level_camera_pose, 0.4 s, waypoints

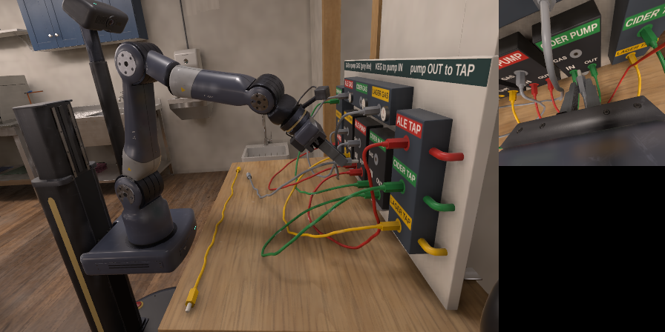R 186 220 603, 70 71 -8, -12 1 -99, 17. Base. Camera 404, -3 34 94, 99 10 0
R546555401570571492488501401017 B500500500

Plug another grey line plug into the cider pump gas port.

R548555401571571494490501400000
